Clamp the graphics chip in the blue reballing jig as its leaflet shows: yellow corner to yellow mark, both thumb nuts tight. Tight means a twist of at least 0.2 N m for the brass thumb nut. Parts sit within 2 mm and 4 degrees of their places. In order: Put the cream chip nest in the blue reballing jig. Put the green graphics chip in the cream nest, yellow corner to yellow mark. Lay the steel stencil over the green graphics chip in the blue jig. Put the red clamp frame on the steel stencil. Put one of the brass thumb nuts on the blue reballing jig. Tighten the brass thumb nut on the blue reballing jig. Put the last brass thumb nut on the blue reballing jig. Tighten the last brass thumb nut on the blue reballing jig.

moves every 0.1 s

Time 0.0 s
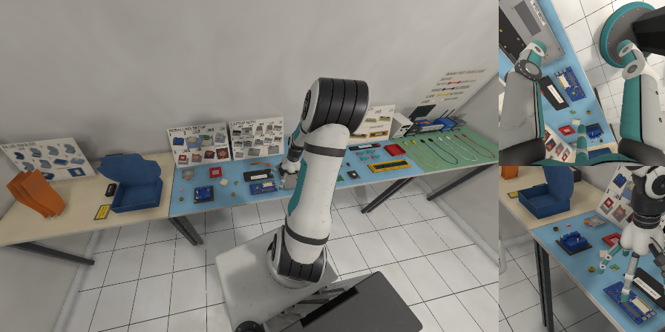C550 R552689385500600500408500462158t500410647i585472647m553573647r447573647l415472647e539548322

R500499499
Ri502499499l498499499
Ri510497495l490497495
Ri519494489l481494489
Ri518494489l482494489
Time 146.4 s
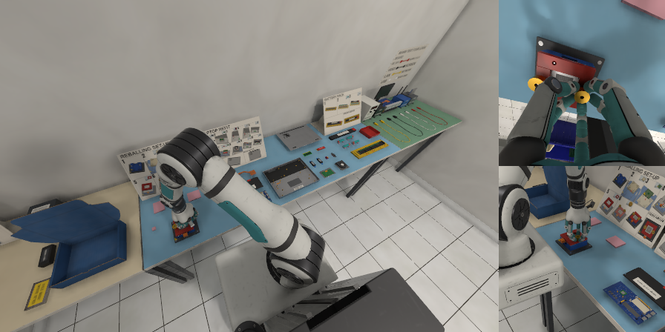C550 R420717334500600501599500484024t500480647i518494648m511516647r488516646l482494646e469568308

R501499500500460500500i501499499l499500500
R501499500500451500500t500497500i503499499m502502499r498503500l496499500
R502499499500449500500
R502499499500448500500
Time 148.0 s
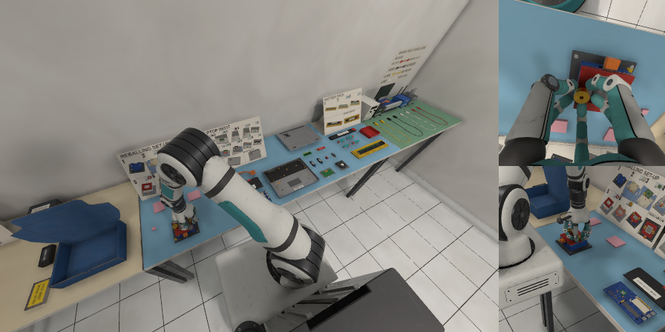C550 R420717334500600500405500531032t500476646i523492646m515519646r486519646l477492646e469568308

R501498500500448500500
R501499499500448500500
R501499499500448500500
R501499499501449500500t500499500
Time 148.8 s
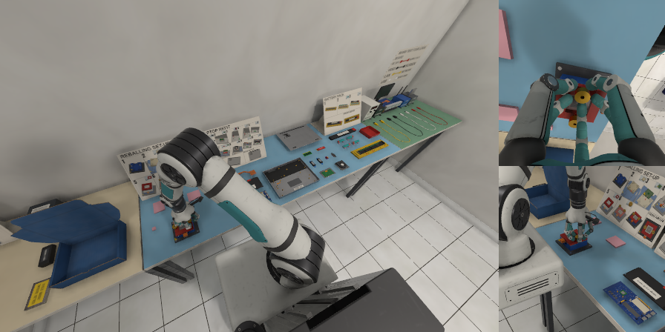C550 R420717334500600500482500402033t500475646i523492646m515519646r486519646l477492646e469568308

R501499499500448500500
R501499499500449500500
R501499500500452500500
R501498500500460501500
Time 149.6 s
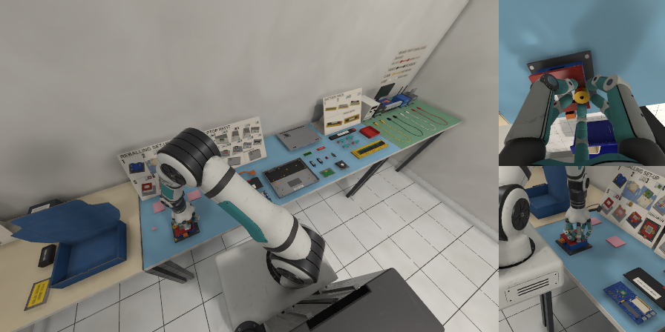C550 R420717334500600500577500436033t500475646i523492646m515519646r486519646l477492646e469568308

R501498500500502500500m499500500
R501498500500505500500t500503500i497501500m497497500r502498500l503501500
R501498500500511500500t500504500i496502500r502497500l504501500
R501499500500518500500t500504500m497496500
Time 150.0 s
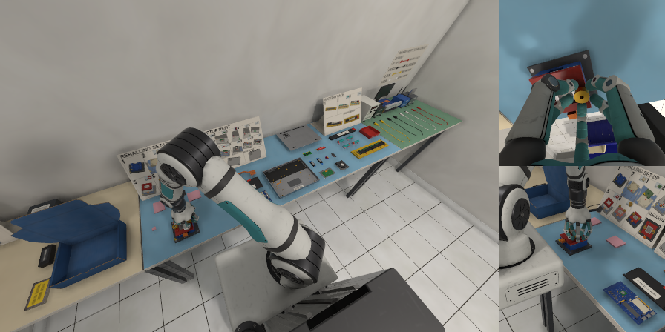C550 R420716334500600500571500429028t500478646i521493646m513518647r487518646l479493646e469568308

R501499500500532500500t500504500i496502500m497496500r502497500l504501500
R501499499500545500500t500504500i496501500m499498500r502497500l504501500
R500499499500550501500t500504500i496501500m500500499r500501500l504502500
R501499500500552500500t500502499i497501498m497496497r502497498l503501498
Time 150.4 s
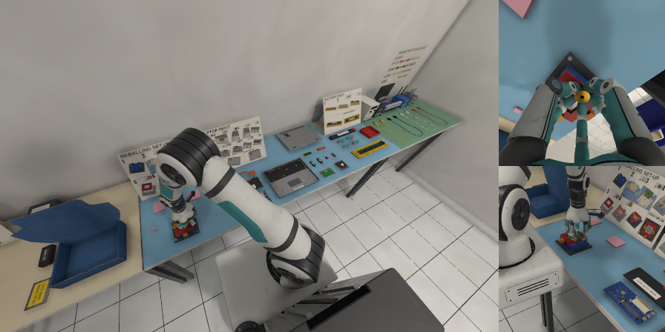C550 R420716334500600500516500401023t500482647i518493647m512516647r488516647l482494647e469568308

R501499500500552500500t500504497i491504495m493492495r505493496l507502496
R501500499500552500500t500506496i489506493m491489493r507490494l511502494
R501499499500552500500l510501494
R501499500500552500500m492491494r506493495
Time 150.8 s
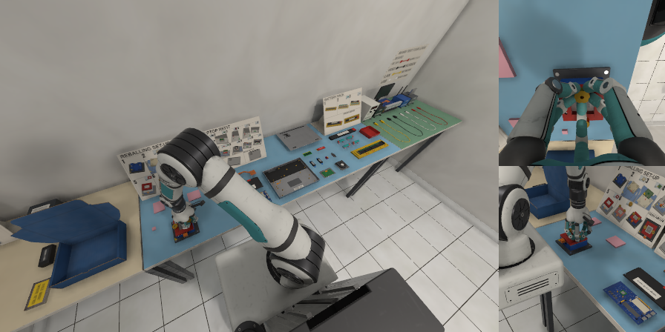C550 R420717334501600500440500420020t500482646i517493646m511514646r489514645l483495646e469568308

R501499500500551500500
R501498500500551500500
R501498500500552500500i490507494
R500498500500552501500
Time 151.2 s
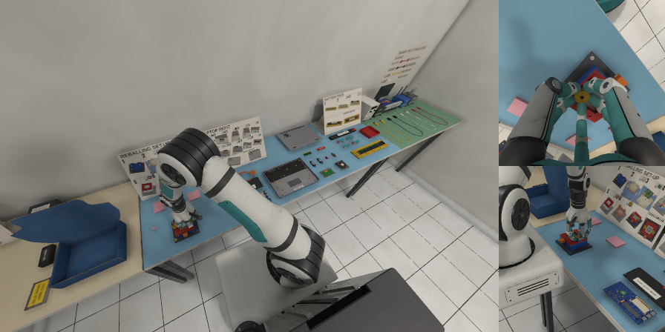C550 R420717334501600499401501487020t500482646i517493646m511514646r489514645l483495645e469568309

R500498500500552501500
R501498500500552500500
R501499500500552500500r507495496
R500499500500551500500
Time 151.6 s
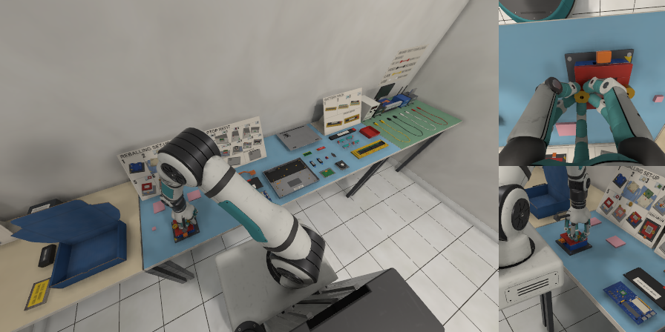C550 R420717334500600499422500562020t500482646i517493646m511514646r489514645l483494645e469568309

R501498500500551500500m493491495l510501496
R501498500500552500500
R501499500500552500500
R501499500500552500500
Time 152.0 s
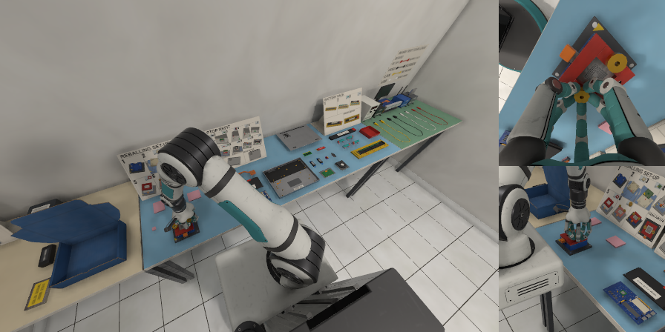C550 R420717334500600499490501599020t500482646i517493646m511514646r489514645l483494646e469568309

R501499500500552500500
R501499500500552500500i490508493l510501494
R501499500500551500500
R501499500500551500500
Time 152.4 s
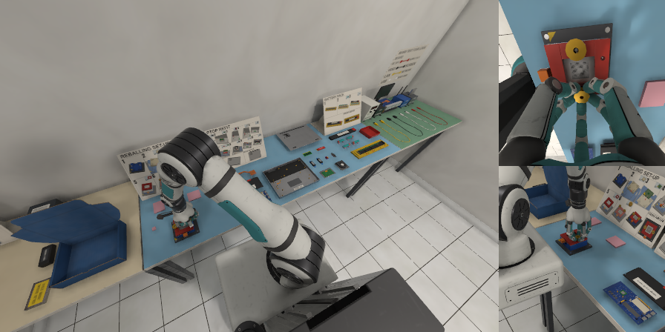C550 R420717334500600499564501577020t500482646i517494646m510514646r489514645l483494646e469568309

R501499500500552500500
R501499500500552500500
R501499500500551500500
R501498500500545500500
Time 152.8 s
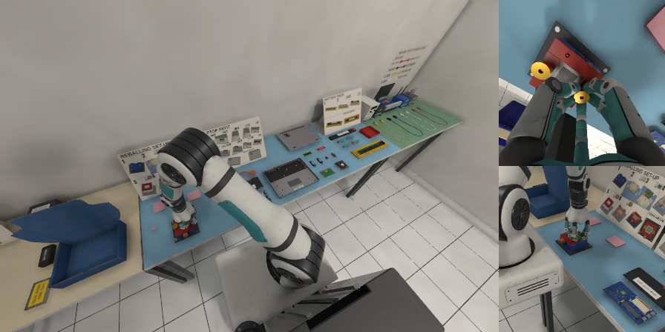C550 R420717334500600500600500508020t500482645i517494645m510514646r488515645l482494645e469568309

R501498500500536500500r509495495l510500495
R501499500500522500500
hold
R501498500500501500500
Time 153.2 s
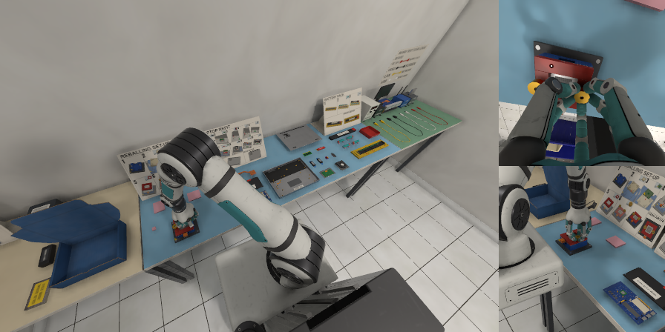C550 R420717334500600500596500473020t500483645i517494645m510514646r488515645l482494645e469568309

hold
Rt500505497i491506494m495491494r508495496l509500496
R501499499500498500500t500502499i496503498m498496498r504498498l504500498
R501499500500496500500t500499500i501500500m500500501r500501500l499500500
R501498500500491501500m500501500
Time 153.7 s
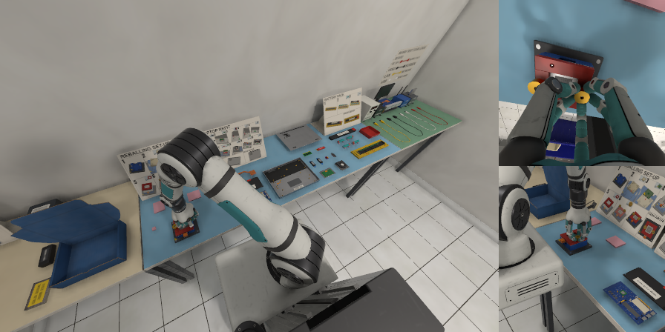C550 R420717334500600499597500474021t500482645i517494646m511515646r488515646l482494646e469568309

R501499499500485501500t500499500i501500500r500501500
R501499499500473500500t500499500m501500499l499499500
R501499500500458500500t500498500i502499500m502501500r500502500l498499500
R502499500500450500500t500497500m502501500r499502500l497499500
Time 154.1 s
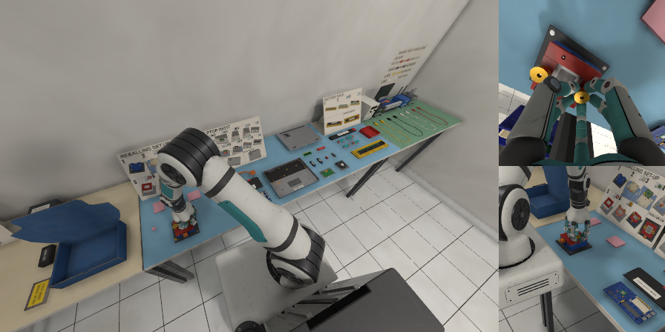C550 R420717334500600499600500508025t500480646i519494646m511517647r487517646l481493646e469568309

R502499499500448501500t500498500i502499500l499500500
R501499499500448501500r500500499
R501499500500449500500t500499500i502499500m502502500r500501500l499500500
R501499500500449500500t500498501l498500501
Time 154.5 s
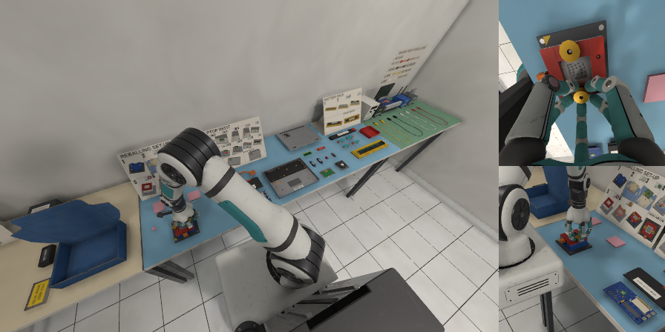C550 R420717334500600499564501577028t500478646i521493646m513518647r486518646l479493646e469568309

R501499499500448501500i502500501
R502499499500448501500r499501501
R502499500500449500500t500499500i501500501
R501499500500449500500
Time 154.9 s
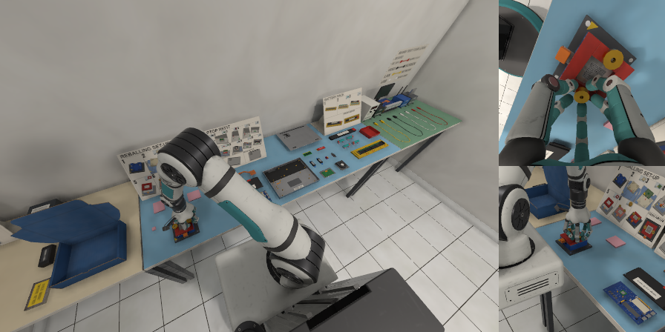C550 R420717334500600499480501598032t500476647i523493647m514519647r486519646l477493647e469568309

R501499499500448501500
R501499499500448501500
R501499500501449500500
R501499500501449500500
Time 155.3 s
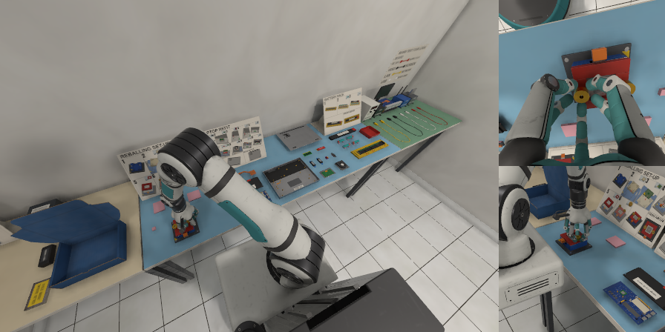C550 R420717334500600500416500554033t500476646i523493647m514520647r486519647l477493647e469568309

R501499499500448500500
R501498499500448500500
R501499500500448500500
R502499500500449500500
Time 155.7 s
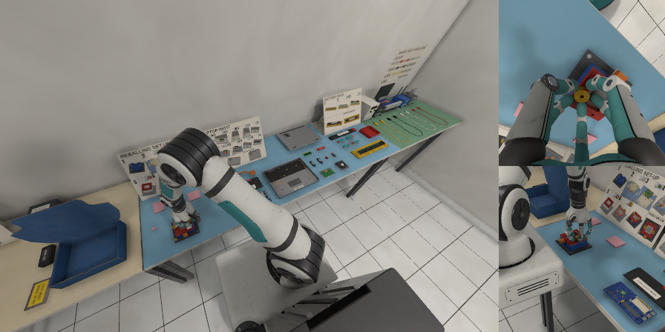C550 R420717334500600500403500477033t500476646i523493647m514520647r486519647l477493647e469568309

R502499499500449501500
R501499499500448501500
R501499500500448500500
R501499500500449500500
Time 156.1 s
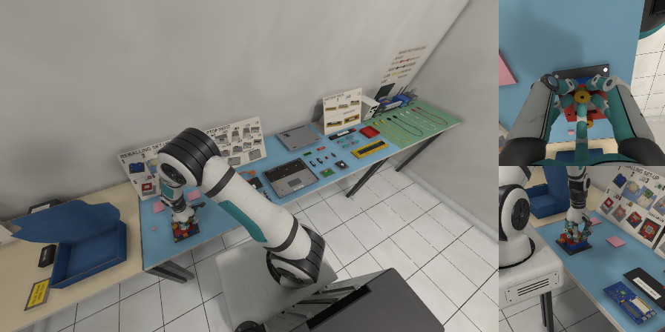C550 R420717334500600499448499414033t500476646i523493647m514520647r486519647l477493647e469568309

R501499499500449501500
R501499499501448501500
R501498500501448500500
R501498500500448500500
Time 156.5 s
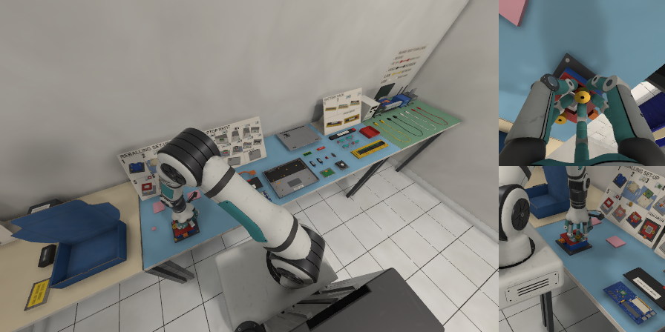C550 R420717334500600500525500403033t500476646i523493647m514520647r486519647l477493647e469568309

R501499499500453500500
R502500499500462501500
R502499499500474501500
R501498500500488500500
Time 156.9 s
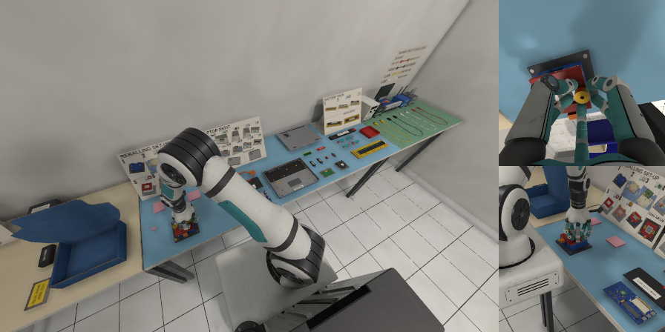C550 R420717334500600500574500433033t500476646i523493647m514520647r486519647l477493647e469568309

hold
hold
hold
R502499499500502500500t500503500i497501500m498497500r502498500l503501500
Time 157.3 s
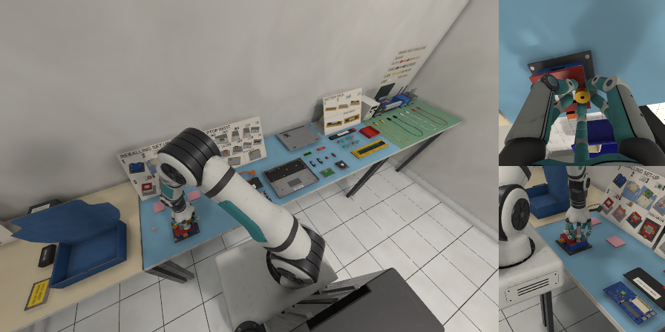C550 R420717334500600499576500435033t500476646i523493647m514520647r486519647l477493647e469568309

R502499499500505500500t500505500i495502500m497496500r503496500l505501500
R502499500500511500500i495502500m497496500r503496500
R501499500500518500500t500505500i494502500m497496500r503496500l505501500
R501499499500531500500t500505500i494502500m497496500r503496500l505502500
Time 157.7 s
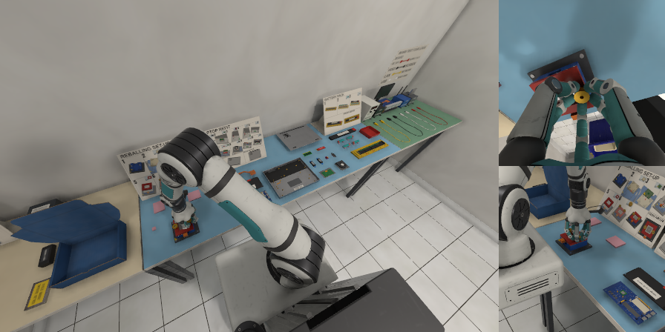C550 R420717334500600499559499419023t500481647i518494648m512516647r489517647l482494647e469568309

R501499499500544501500t500499500i499500500m498497500r500499500l501500500
R501500500500550500500t500506497i490504494m494492495r505491495l509503495
R501500500500551500500t500513492i481507487m488485488r511483488l518505488
R501499500500550500500t500518489i475509482m484479482r515477482l526507482
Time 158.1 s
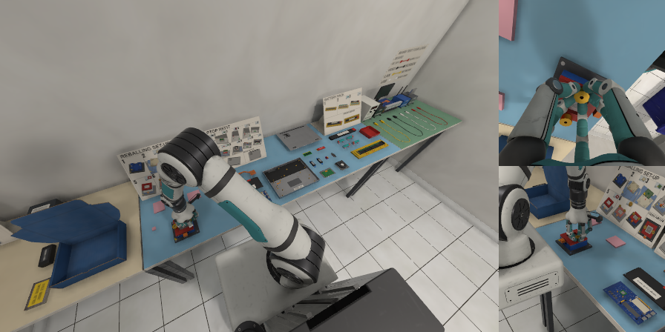C550 R420717334499600500487499401020t500482646i516494647m510514647r490516647l483495646e469568309

R501499500500550500500m485480483l525507483
R501498500500551500500i477510484m485481484
R501498500500551500500t500516491r513478484l524506484
R501498500500550500500
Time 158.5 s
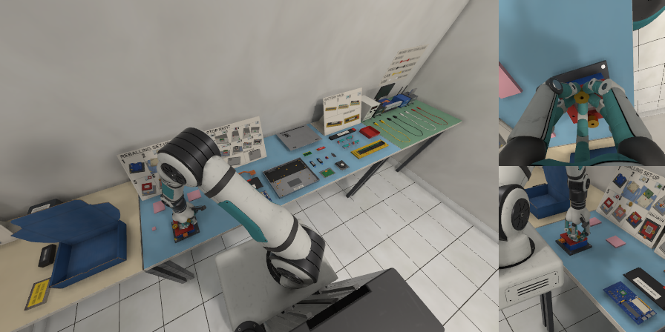C550 R420717334499600500421499439019t500483646i516494646m510514646r491516646l483495646e469568309

R501498500500550500500
R501498500500550500500
R501498500500551500500i477511484r512477484
R501498500500551500500
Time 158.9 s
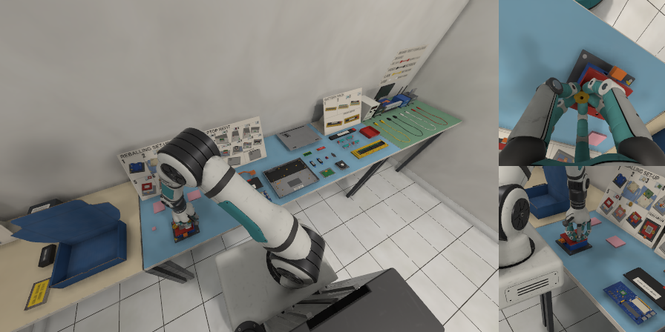C550 R420717334500600500401500512019t500483646i516494646m510514646r491515646l483495646e469568309

R501498500500550500500
R501498500500550500500
R501498500500551500500
R502498500500551500500
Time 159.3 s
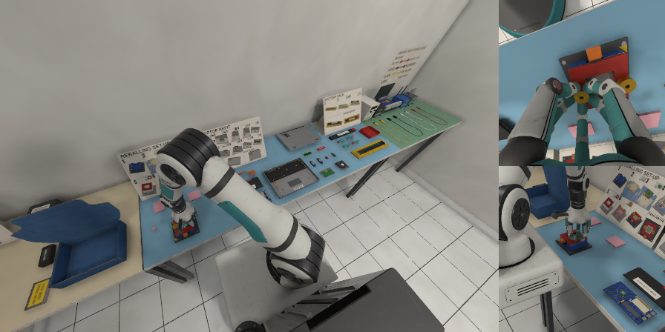C550 R420717334500600500438500578019t500483646i516494646m510514646r490515646l483495646e469568308

R502498500500550501500
R502498500500549501500i478511484m486480485r511477484
R502498500500546500500
R502498500499541500500
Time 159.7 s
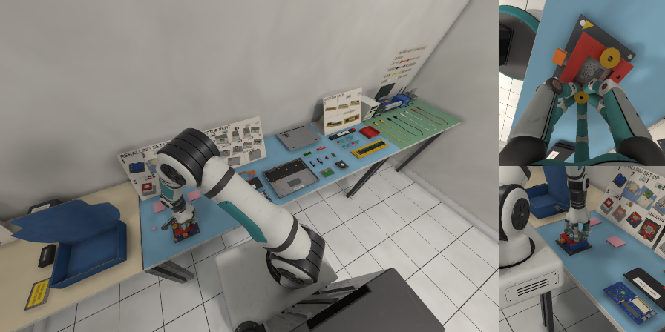C550 R420717334500600500505500600019t500483646i516494646m510514646r490515646l483495646e469568308

R502498500500533500500
R502498500500524500500
R502498500500512501500
hold
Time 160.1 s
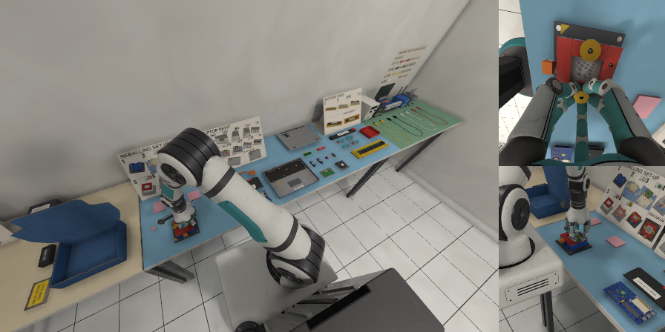C550 R420717334499600500534500594019t500482646i516494646m510513646r490515646l483494646e469568309

R502498499500500500500
hold
R502498500500501500500
R502498500500508500500i478512484m487481485r511477484l525506484
R502498499500515500500
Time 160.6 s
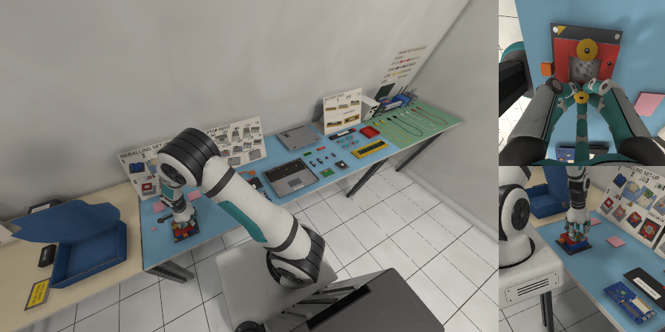C550 R420717334500600500542500591019t500482646i516494646m510513646r490515646l483494646e469568309

R502498499500519500500
R502498499500521500500
R502498499500522500500
R502498499500522500500
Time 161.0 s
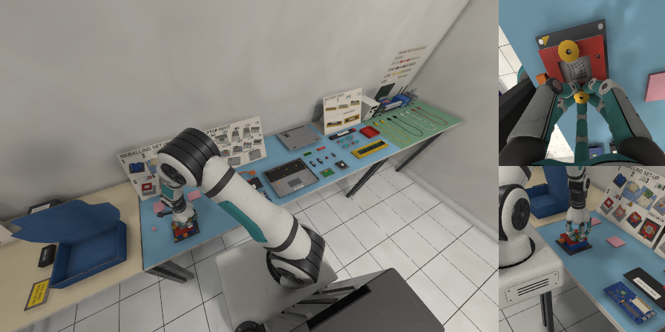C550 R420717334500600500569500573019t500483646i516494646m510513646r490515646l483495646e469568308

R502498499500522500500
R502498499500522500500
R501498499500522500500i478514484m486481485
R501498500500522500500
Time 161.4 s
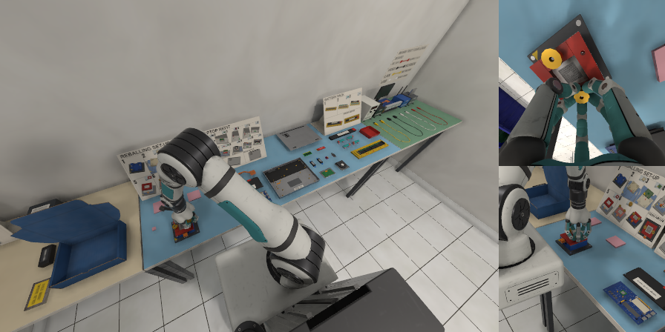C550 R420717334500600500587500549019t500483646i516493646m511513646r490515646l483496646e469568308

R501498500500522500500m484482485l525504484
R501498500501521500500
R501498500501518500500i479516484r511476484l526502484
R501498500500514501500
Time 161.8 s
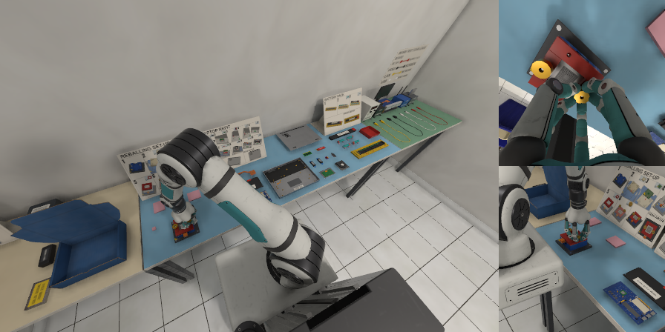C550 R420717334500600500598500519019t500483646i516492646m512512646r490514646l483497646e469568309

R502498500500508501500i479517483m482483484r511477484l526500483
R501498500500503500500
Ri479518483m482484484l526499483
hold
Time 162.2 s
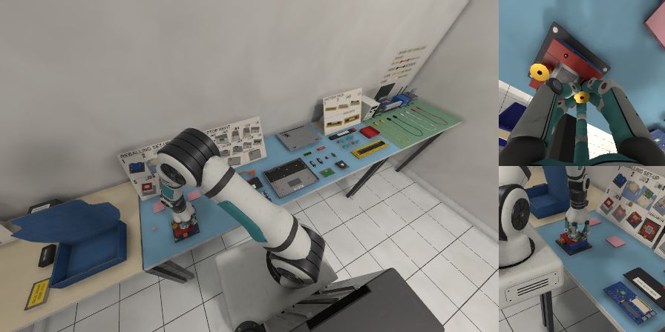C550 R420717334500600500599500515019t500483646i516492646m512512646r489514646l483496646e469568309

hold
R501497500500509500500i480519483m481484484r512478484l526498484
R502497500500516500500
R502498500500516500500
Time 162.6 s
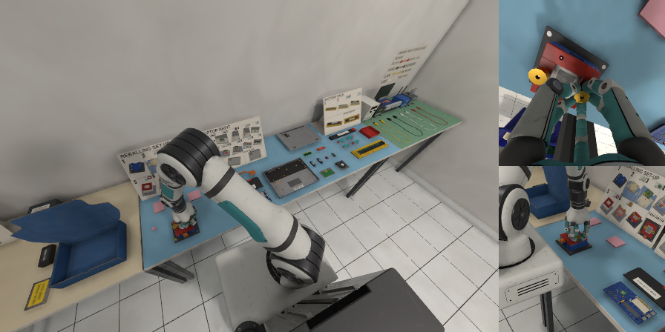C550 R420717334500600500600500500019t500483646i516493646m512512646r489514646l483496646e469568309

R501498500500514500500i480520483r512479485l527497484
R501497500500513500500
R502497500500513501500m480485485l527495484
R502498500500509501500
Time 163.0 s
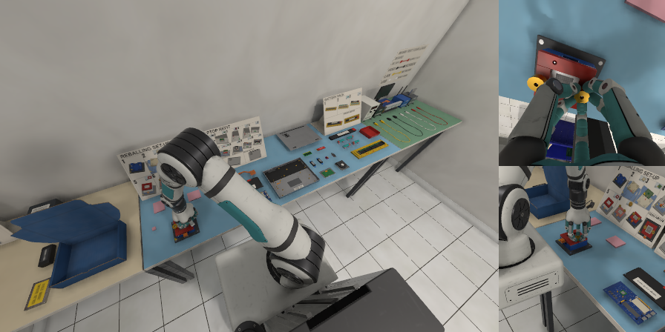C550 R420717334499600500598501483018t500483646i517493647m512512646r490514646l483496646e469568309

Ri479520482m479486484
hold
Rt500516490i478511484m478487484l527494483
Ri478504487m478487485
Ri478503487
Rt500517490i478502487m477488485r511480486
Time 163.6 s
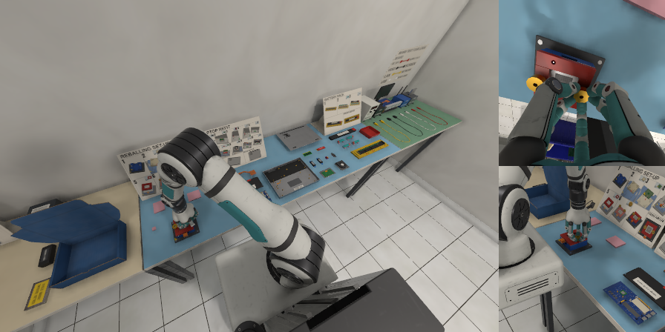C550 R420717334499600500598501482018t500482646i517502645m511512646r490513646l483495646e469568309

hold
R500497500t500513492i482502490m485488489r509485490l521501488
Rt500505498i494501497m494497497r503495497l508499497
R500496500t500499500i500501500m501500500r499500500l500499500
R500493500i500501500r499500500l500499500
R500489500i500500499m501500499r499500499l500499499
